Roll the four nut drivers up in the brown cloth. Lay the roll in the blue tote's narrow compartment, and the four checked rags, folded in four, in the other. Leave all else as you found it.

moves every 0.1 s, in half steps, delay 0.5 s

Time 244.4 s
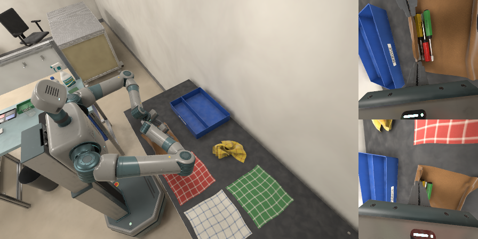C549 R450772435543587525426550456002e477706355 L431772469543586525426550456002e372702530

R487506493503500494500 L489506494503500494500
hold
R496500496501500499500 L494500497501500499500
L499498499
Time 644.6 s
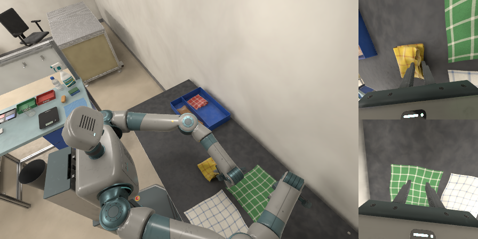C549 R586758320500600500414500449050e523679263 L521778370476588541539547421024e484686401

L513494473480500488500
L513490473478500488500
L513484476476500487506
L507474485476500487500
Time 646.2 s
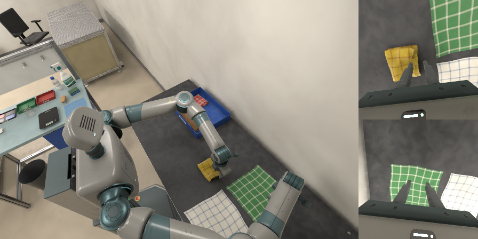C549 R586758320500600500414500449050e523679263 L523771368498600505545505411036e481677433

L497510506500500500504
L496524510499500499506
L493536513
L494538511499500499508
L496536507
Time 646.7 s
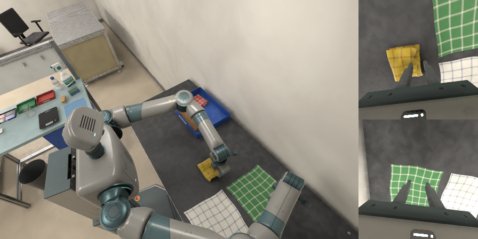C549 R586758320500600500414500449050e523679263 L522771369498600505545505411036e481677434

L497532506
L497526503e502516490
L496522501
L499518501
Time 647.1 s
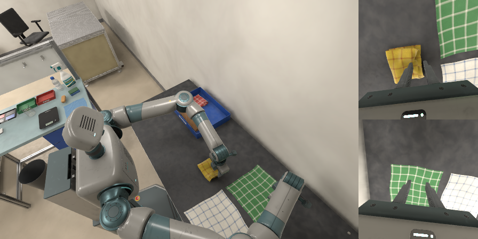C549 R586758320500600500414500449050e523679263 L522777371498600504545505411036e480680436

L497516500
hold
hold
hold
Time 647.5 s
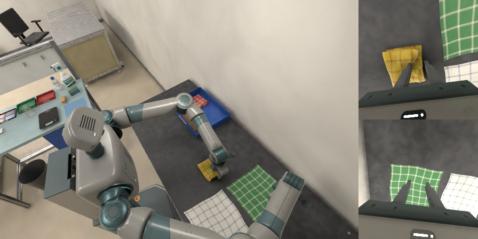C549 R586758320500600500414500449050e523679263 L522782371498600504545505411044e480683435

hold
hold
L499502501
L499504501
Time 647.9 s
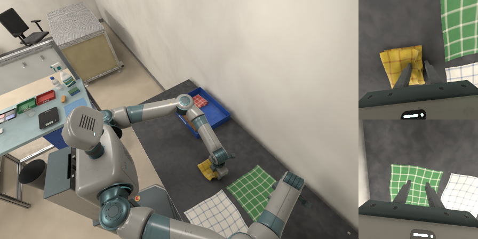C549 R586758320500600500414500449050e523679263 L522784371498600504545505411044e480685435

L497506503
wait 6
L497504503500500500495
hold
L496504504499500499496
L496504504
L494504506499500499494
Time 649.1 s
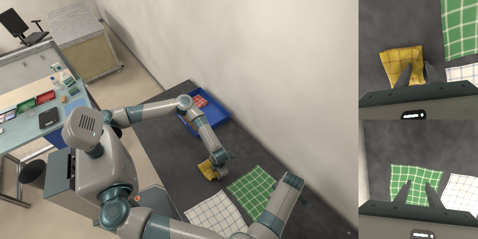C549 R586758320500600500414500449050e523679263 L522784371498600505545505411044e480685434

L494504508
L494504506500500500496
L494504508
L494504508500500500495
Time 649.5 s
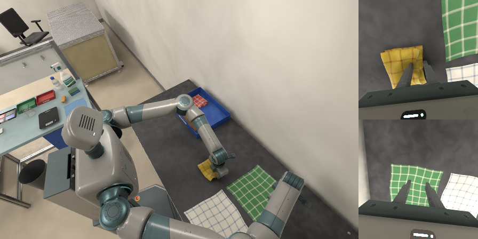C549 R586758320500600500414500449050e523679263 L522784372498600505545505411036e480685435

hold
L493504507500500500495
L494504508
L494504508500500500495
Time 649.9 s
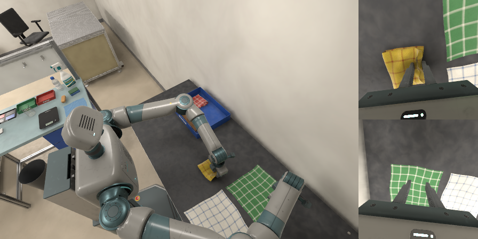C549 R586758320500600500414500449050e523679263 L521784372498600505545505411026e480685435

L493504510
L493504507500500500496
L493504510
L493506510501500501496
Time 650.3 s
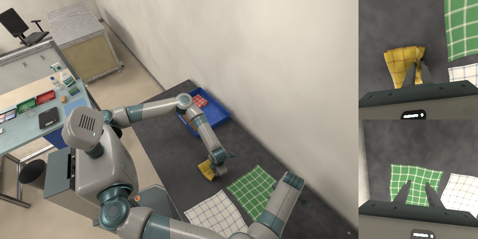C549 R586758320500600500414500449050e523679263 L521784373498600505544506411017e479684436

L493504510
L491504511
L491504511
L491504511
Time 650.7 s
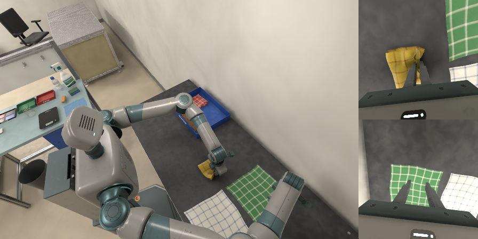C549 R586758320500600500414500449050e523679263 L520784374498600505544506411011e479684437

L493504510
hold
hold
L496506507
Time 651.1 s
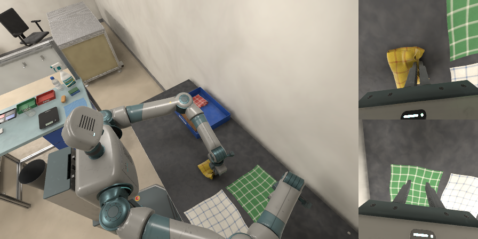C549 R586758320500600500414500449050e523679263 L520784375498600506544506411008e479684438

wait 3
L494500508
L493494510500498500500
L491486511499498499500
L491476511496500499500
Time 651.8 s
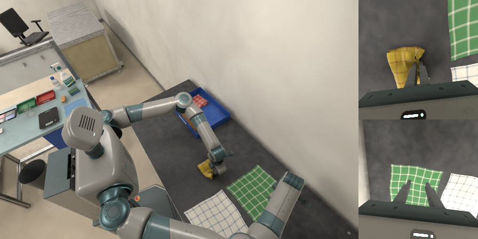C549 R586758320500600500414500449050e523679263 L520784375498600505544506411008e479684438

L490466513494500497500
L490460513494500497500
L489456514494498497500
L488452517
L490450518496498499500
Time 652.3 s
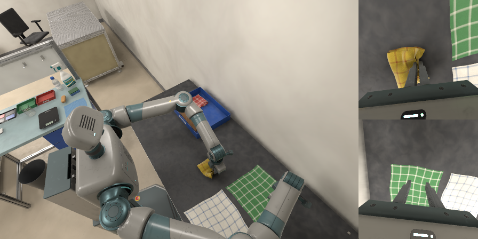C549 R586758321500600500414500449050e523679263 L519782377498600505545505411007e478683441

L490448518
L490446518499498499500e491466523
L491440520500498500500e490458521
L490438518500496500500
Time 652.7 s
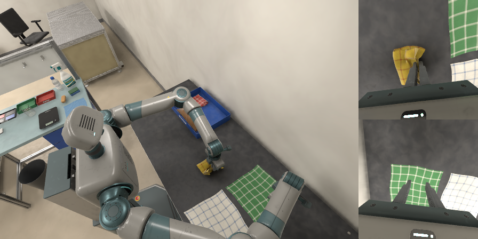C549 R586758320500600500414500449050e523679263 L517775379500600502545501411007e476679447

L490436518
L491446517
L494456511
L496476507
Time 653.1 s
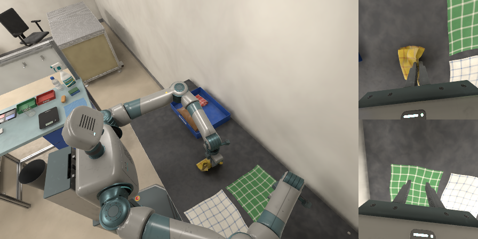C549 R586758320500600500414500449050e523679263 L516766382501600500546500411007e474673451

hold
L497496503
hold
hold
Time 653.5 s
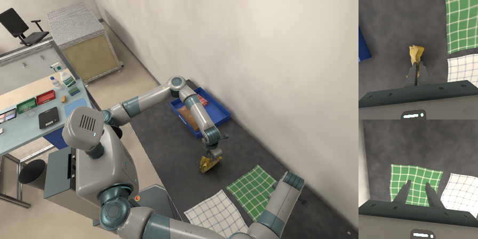C549 R586758320500600500414500449050e523679263 L515757385501600500547500412007e472667455

hold
hold
hold
hold
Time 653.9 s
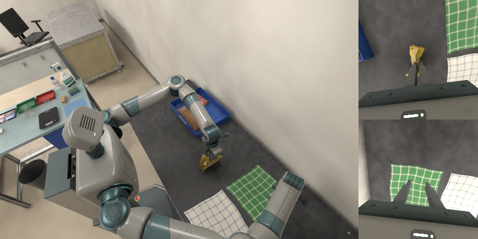C549 R586758320500600500414500449050e523679263 L515756385500600500547500412007e472666455

hold
hold
hold
hold
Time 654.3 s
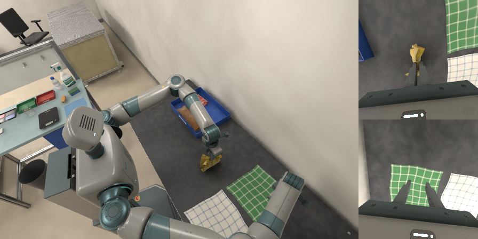C549 R586758320500600500414500449050e523679263 L515756385500600500548500412007e472666455

hold
hold
hold
hold
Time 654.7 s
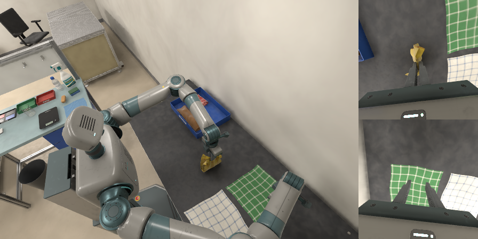C549 R586758320500600500414500449050e523679263 L515756385500600500548500412007e472666455

hold
hold
hold
hold
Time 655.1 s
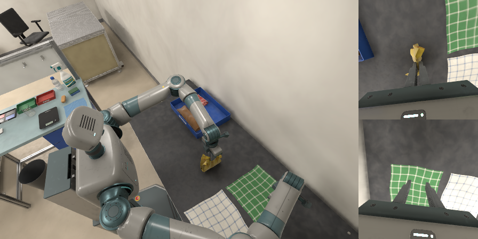C549 R586758320500600500414500449050e523679263 L515756385500600500547500412007e472666455

hold
hold
hold
hold
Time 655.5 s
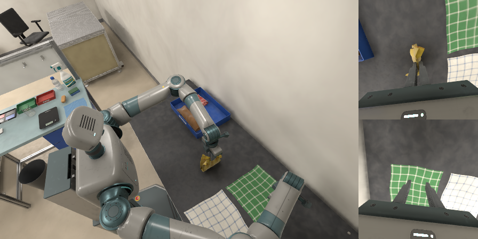C549 R586758320500600500414500449050e523679263 L515756385500600500547500412007e472666455

L497488506
L497478511500498500500
L497460523
L498448530
